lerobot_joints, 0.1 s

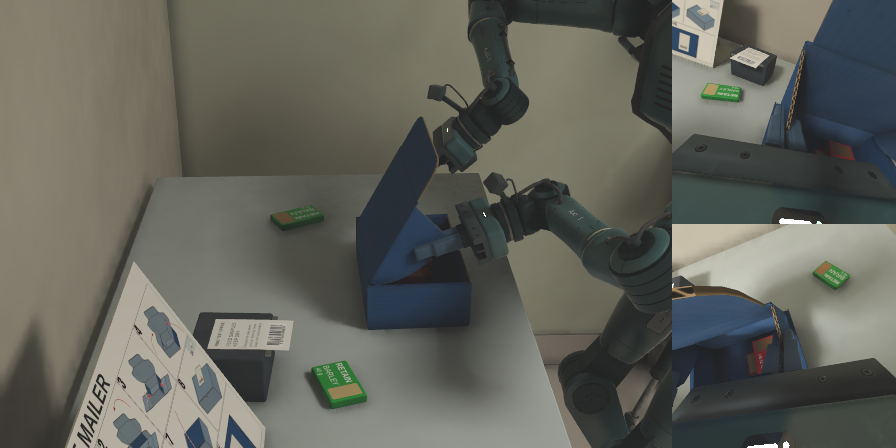R joints 91 25 -109 114 35 -81 107, 511 -63 154, 74 -3 -68, -8 -100 -4, 3. L joints 55 41 -92 120 -19 -86 99, 510 146 131, 95 10 -29, 12 -99 5, 2. Torso joints 410. Base. Camera 659 1462 850, -1 -89 -45, -100 2 -1
{"right_j1.pos": 91.4, "right_j2.pos": 24.9, "right_j3.pos": -108.8, "right_j4.pos": 114.3, "right_j5.pos": 35.2, "right_j6.pos": -80.5, "right_j7.pos": 107.5, "right_grip.pos": 2, "left_j1.pos": 55.3, "left_j2.pos": 40.7, "left_j3.pos": -91.9, "left_j4.pos": 119.5, "left_j5.pos": -18.6, "left_j6.pos": -85.5, "left_j7.pos": 99.4, "left_grip.pos": 2, "t1.pos": 410.0, "forward.pos": 0.0, "left.pos": 0.0, "turn_left.pos": 0.0}

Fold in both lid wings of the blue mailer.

{"right_j1.pos": 89.4, "right_j2.pos": 23.2, "right_j3.pos": -113.5, "right_j4.pos": 116.3, "right_j5.pos": 24.5, "right_j6.pos": -83.9, "right_j7.pos": 113.1, "right_grip.pos": 0, "left_j1.pos": 52.9, "left_j2.pos": 40.2, "left_j3.pos": -95.7, "left_j4.pos": 117.1, "left_j5.pos": -29.1, "left_j6.pos": -85.3, "left_j7.pos": 104.0, "left_grip.pos": 0, "t1.pos": 411.8, "forward.pos": 0.0, "left.pos": 0.1, "turn_left.pos": 0.0}
